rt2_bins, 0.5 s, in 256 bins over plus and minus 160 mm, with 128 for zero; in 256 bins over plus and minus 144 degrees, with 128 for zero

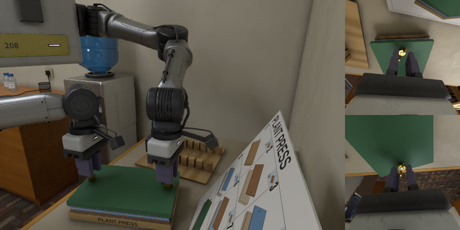R 464 4 91, 0 0 -100, 51 -86 0, 20. L 614 133 93, 1 1 -100, 47 -88 -1, 20. Base. Camera 959 -150 392, -72 62 -32, 65 76 0

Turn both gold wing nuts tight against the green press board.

0 128 127 128 128 128 185 201 128 128 128 128 128 185 201 128 128 128
